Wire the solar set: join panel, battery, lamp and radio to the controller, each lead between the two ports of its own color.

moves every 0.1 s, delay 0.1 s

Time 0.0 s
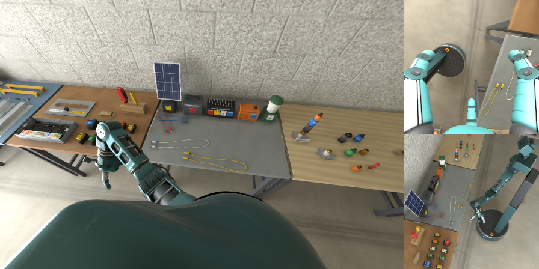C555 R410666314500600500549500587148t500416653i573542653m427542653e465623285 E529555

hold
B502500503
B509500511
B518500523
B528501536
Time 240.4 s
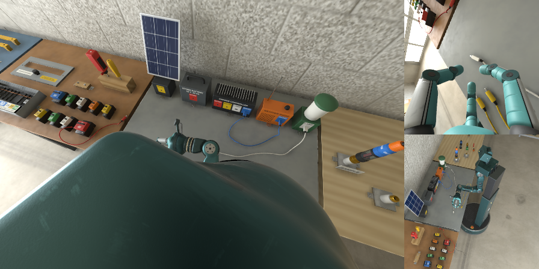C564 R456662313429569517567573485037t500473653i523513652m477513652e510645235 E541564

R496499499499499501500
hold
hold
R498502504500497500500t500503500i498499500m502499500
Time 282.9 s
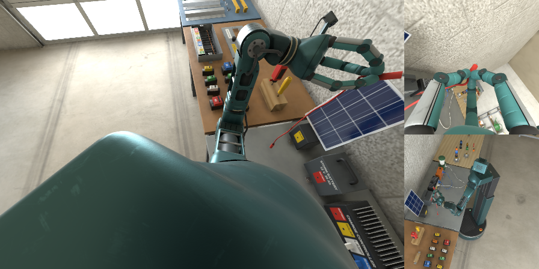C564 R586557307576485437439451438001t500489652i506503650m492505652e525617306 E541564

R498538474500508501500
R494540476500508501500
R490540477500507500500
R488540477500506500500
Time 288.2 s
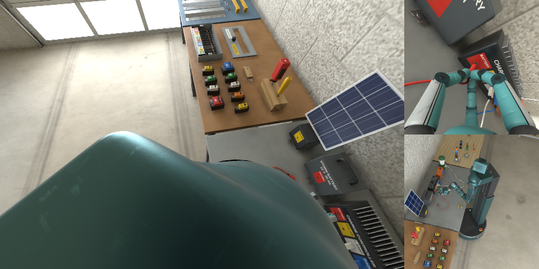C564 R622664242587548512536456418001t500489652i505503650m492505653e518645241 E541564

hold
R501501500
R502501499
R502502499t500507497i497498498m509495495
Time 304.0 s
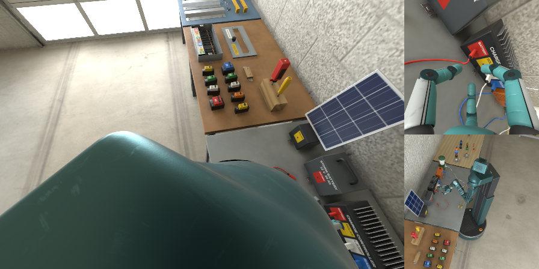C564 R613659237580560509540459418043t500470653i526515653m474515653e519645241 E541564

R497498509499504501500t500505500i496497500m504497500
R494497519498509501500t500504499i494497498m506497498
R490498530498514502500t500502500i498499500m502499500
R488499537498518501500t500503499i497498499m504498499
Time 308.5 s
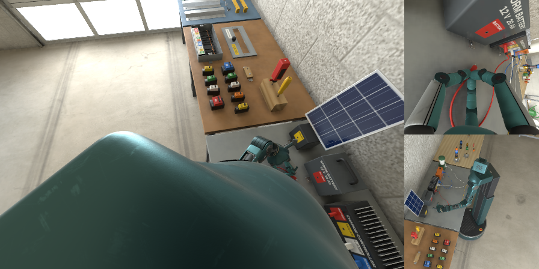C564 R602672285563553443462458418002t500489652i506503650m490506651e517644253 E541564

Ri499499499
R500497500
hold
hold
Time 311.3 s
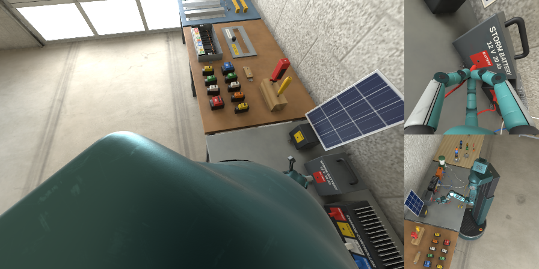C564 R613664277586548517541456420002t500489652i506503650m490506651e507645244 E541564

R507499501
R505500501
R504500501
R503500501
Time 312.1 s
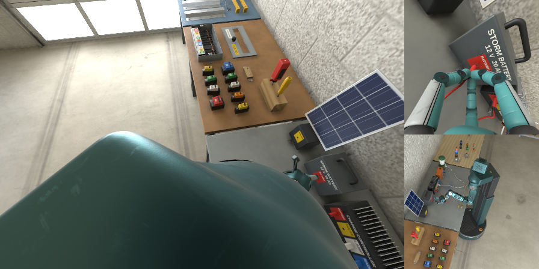C564 R616664277586548518541456420002t500489652i506503650m490506651e510645244 E541564

R500501499
hold
R500500500t500504499i498499499m504498498
R501499501t500502502i500500503m501499502
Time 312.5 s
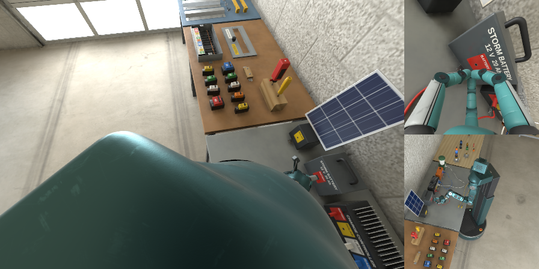C564 R616665277586548518541456420000t500491651i506503650m492505651e510645244 E541564

R502498501
R502499501t500504500i498499501m502499501
Rt500502499i499499499m501499499
Rt500506497i494497497m506497497
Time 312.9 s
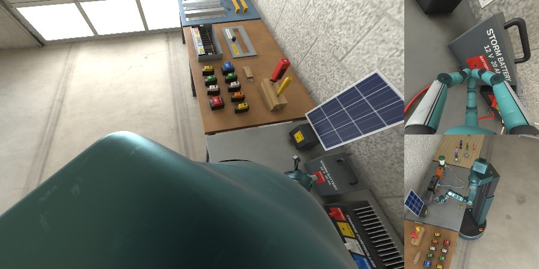C564 R617664277586548518541456420000t500492653i507504653m492505653e511645244 E541564

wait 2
R493497499t500505498
R485492497t500498499i501501499m499501499
R477486496t500485500i513507500m488507500
R475482496t500478500i520512500m481511500
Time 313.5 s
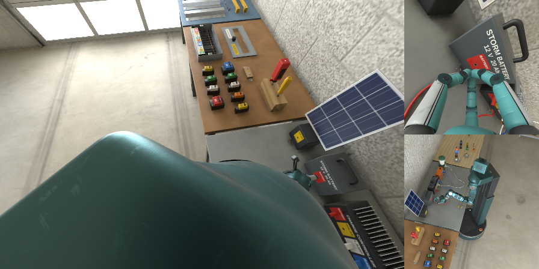C564 R613662277586548518541456420002t500490653i507504652m492505652e507645244 E541564

R477481496t500481500i519511501m482510501
R481481496i512507500m489506500
R486483497i505503500
R490487498
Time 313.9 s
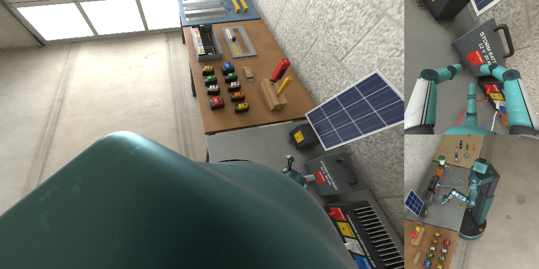C564 R604654275586548518541456420045t500469653i527516653m473515653e501645243 E541564

R495493499t500499500
R498497500
hold
hold
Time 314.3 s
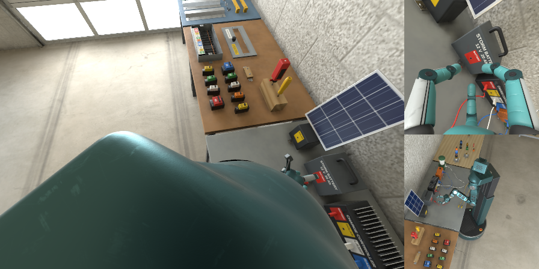C564 R602652275586548518541456420047t500468653i528516653m473516652e501645243 E541564

R501504501500506501500t500503500i497498500m502499500
R502508501500514502500t500506500i495497500m504498500
R501513502500521503500m504498500
R501515502500524504500t500504500i496498500m504498500
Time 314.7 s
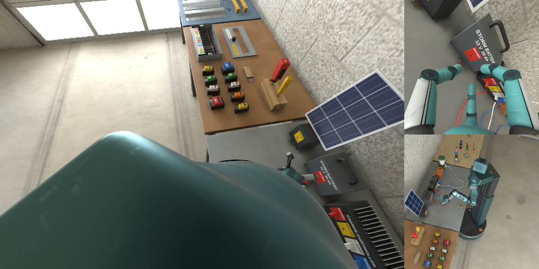C564 R603655275586550503528457414038t500473653i524514653m475514652e500645241 E541564

R501516502500524503500t500503499i496498499m503498499
R501514502500523502500t500507498i492495497m508496497
R500512502501519501500t500501500i499500500m501499500
R499508501501514500500t500498501i502501501
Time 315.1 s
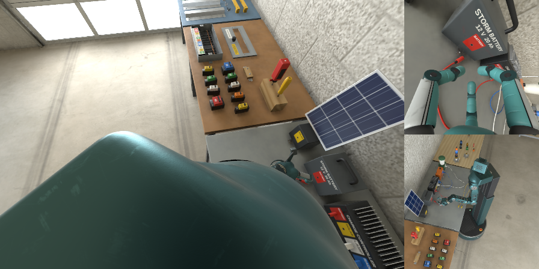C564 R603661275582553477502457410026t500478651i518510651m481511651e503645240 E541564

R499505500t500497501
R499502500500503500500
hold
hold
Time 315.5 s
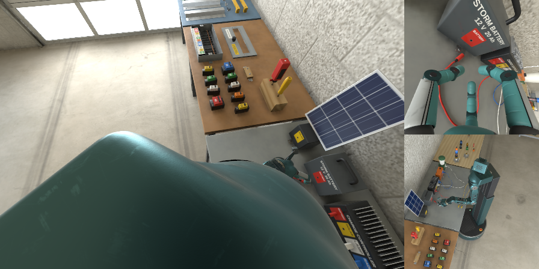C564 R603662275580553471495458409032t500475652i521512652m479512652e504645240 E541564

R505502502t500503500i498499500m502499500
R511504504t500505500i496497500m504498500
R516508506500501500500t500505500
R518511507500502500500t500501500i499499500m501500500
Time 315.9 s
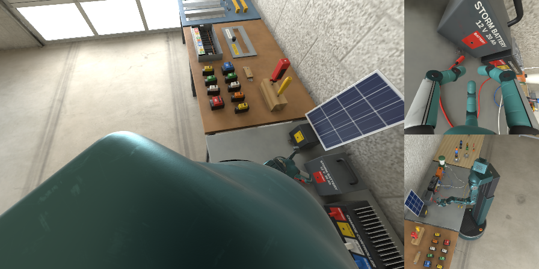C564 R607664276579553470494458410024t500480652i518510653m482510652e507645242 E541564

R517515507t500504498i495497497m505497498
R515518505500501500500t500501500i499499500m501499500
R511519503t500502499i497498499m502499499
R507517501t500505498i494496497m505497497
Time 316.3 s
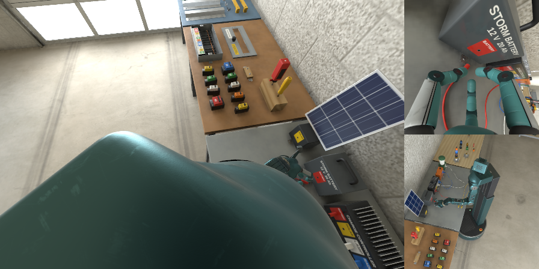C564 R612670278579553469493457410019t500482652i515509652m484509651e511645245 E541564

R503514500t500509496i489494494m510494495
R501510500t500499502i501501502m498501502
R500507500t500499503i502501504m498501504
Rt500499503m498501504
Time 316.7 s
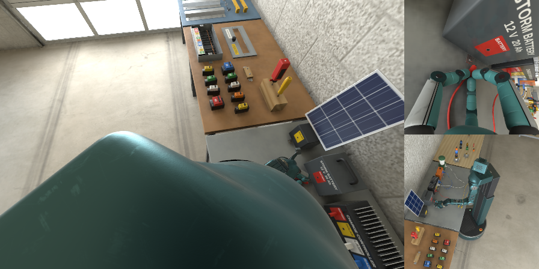C564 R614675278579553469493458410013t500485652i512507652m487508652e511645245 E541564

R500502500t500504501i498499501m502499501
Rt500502500i499499500
R500503500t500504498i495497498m505497498
Rt500507496i491495495m509495495
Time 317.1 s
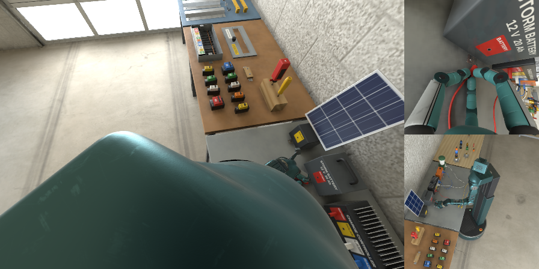C564 R614675278579553469493458410007t500488652i510506652m489506652e511645245 E541564

Rt500510495i488493493m512493493
Rt500509496
R500499501
R500496501
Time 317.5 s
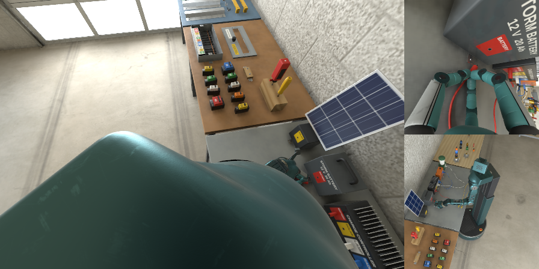C564 R613675278579553469493458410001t500490652i505503649m491505651e511645245 E541564

R500492500t500507496i495497497m509495495
R500489500t500505497i497498498m507496496
R500486500t500504498i499499499m505497497
R500485500t500503499i500500501m504498498
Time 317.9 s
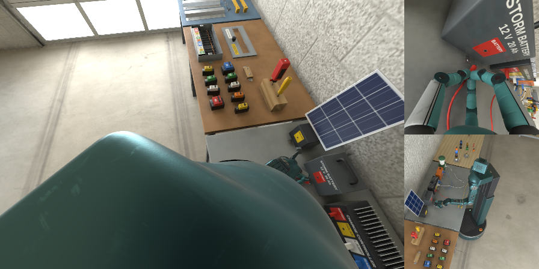C564 R613671278579553469493458410001t500489652i505503649m491505651e512645245 E541564

R500489500
R500496500500501500500i499500500
Rt500504498
hold
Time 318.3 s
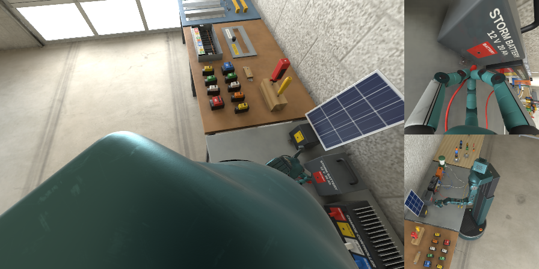C564 R613669278579553469492458410002t500489652i505503650m490506651e512645246 E541564

R500500500500499500500
R499498499500496500500
R497496498500493499500
R495495497500489499500
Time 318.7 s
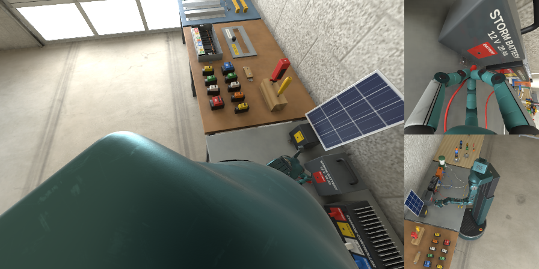C564 R613668278581552474498458409002t500489652i505503650m490506651e511645245 E541564

R494494497500486498500
R494495496500483498500
R495495496499482498500
R497495496499482498500
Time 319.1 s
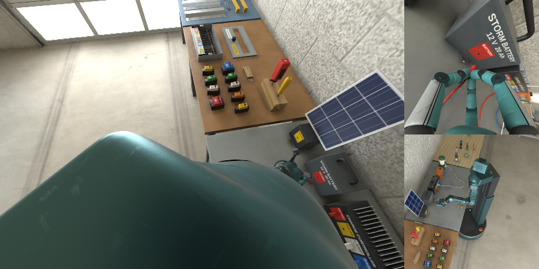C564 R611666277586551491516457411002t500489652i505503650m490506651e505645242 E541564

R498496496500482498500
R500497497500484498500
R501498498500486498500
R502499499500490498500
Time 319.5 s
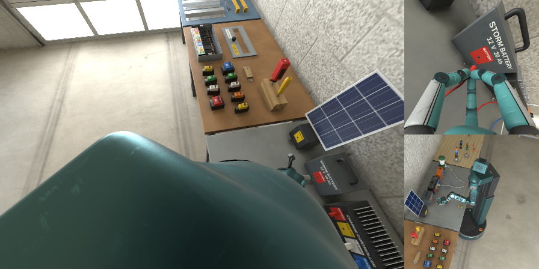C564 R610664277587548511535457417002t500489652i505503650m490506651e503645243 E541564

R503500499500493499500
hold
R501500500500498500500
hold
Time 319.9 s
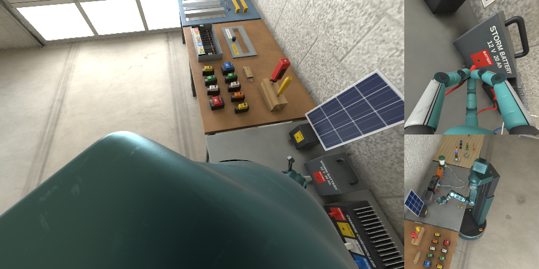C564 R611664277586547517540456419002t500489652i505503650m490506651e505645243 E541564

R500500499
R501500500
R504499501
R507499502
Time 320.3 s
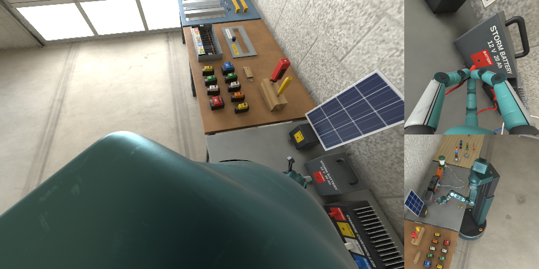C564 R612664277586547517540456420002t500489652i505503650m490506651e505645244 E541564

R508499501
R508499501
R507499501
R506500501
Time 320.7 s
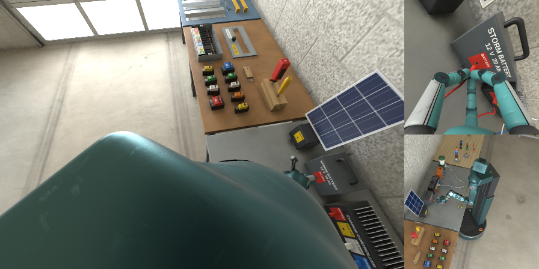C564 R615664277586547517540456420002t500489652i505503650m490506651e509645244 E541564

R504500501
R503500501
R502500500
hold
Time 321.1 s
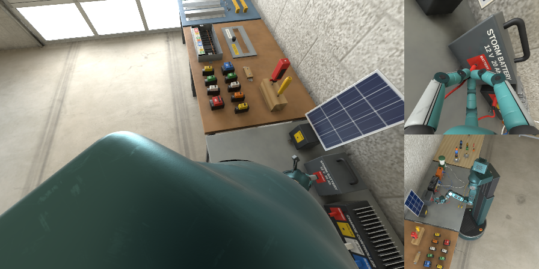C564 R616664277586547517540456420002t500489652i505503650m490506652e510645244 E541564

R501501499
hold
R501501499
hold
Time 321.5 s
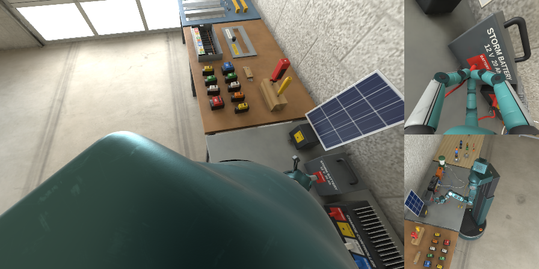C564 R617664277586547517540456420002t500489652i505503650m490506651e510645244 E541564

R501500500
R501499501
hold
R501499501
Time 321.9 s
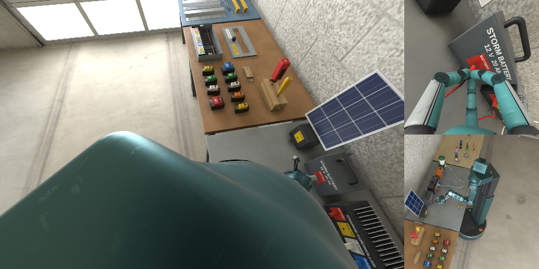C564 R617664277586547517540456420002t500489652i505503650m490506651e510645244 E541564

hold
Rt500504498i498499499m505497498
Rt500505498i497498498m507496497
Rt500506497i496497497m508495496
Rt500508496i494497496m510494494
R502500500t500509496i493496496m511494494
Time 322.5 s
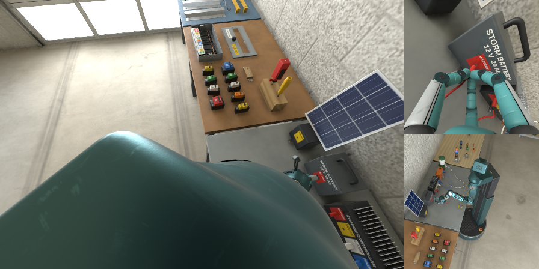C564 R617664277586547517540456420001t500490652i505503649m491505652e511645244 E541564

Ri493496496
R503500500
R504500501
hold
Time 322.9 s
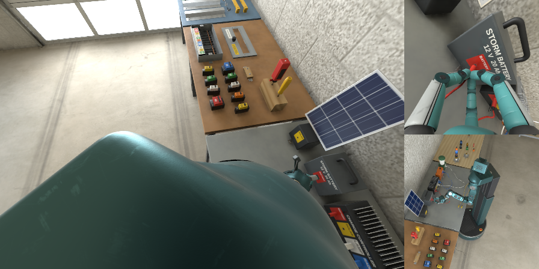C564 R617664277586547517540456420000t500490652i504502649m491505652e511645244 E541564

hold
hold
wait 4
R503500500
hold
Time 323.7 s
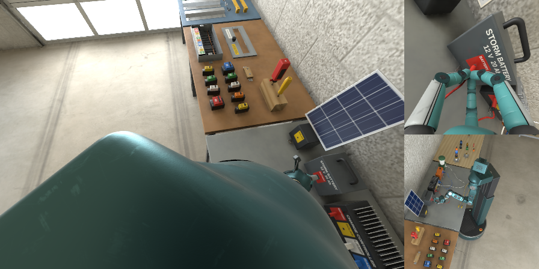C564 R617664277586548517540456420000t500490652i504502649m490505652e511645244 E541564

R504500501
R505500501
hold
R505500501
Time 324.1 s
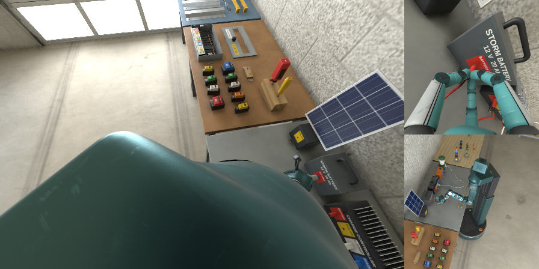C564 R618664277586548517540456420000t500490652i504502649m490506652e512645245 E541564

R505500501
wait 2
R507500501
R508500501
R509500501
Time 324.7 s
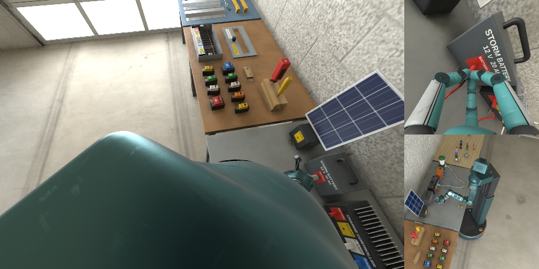C564 R618664278586548517540456420000t500490652i504502649m490506652e513645245 E541564

R511500502t500507496i495497497m510494494
R512500502t500504498i499499500m506496497
R513500502
R514500502
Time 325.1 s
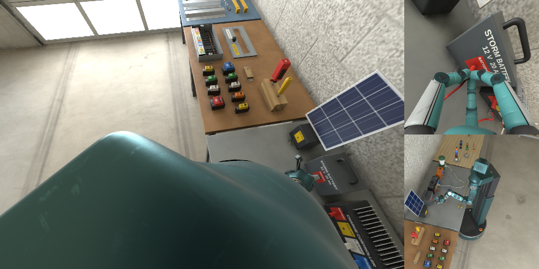C564 R620664278586548517541457420001t500490651i504503650m490506651e515645245 E541564

R515501502
R516501502
R515500502
hold
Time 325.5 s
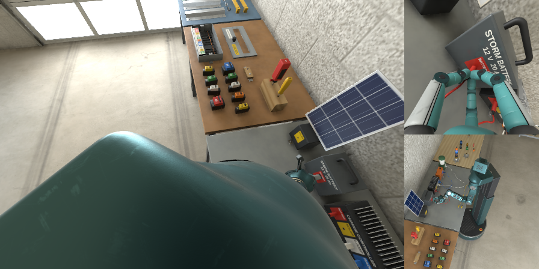C564 R621664278585549518541457420001t500490651i504503650m490506651e516645245 E541564

hold
R510499501
R505499500
R502499500
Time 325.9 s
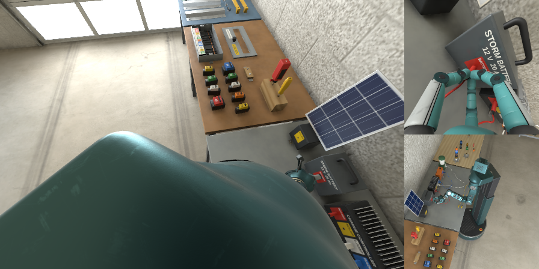C564 R620664278586548517541457420001t500489652i505503650m490506652e514645245 E541564

R500499499
R499499499
R499500500
Ri497499498
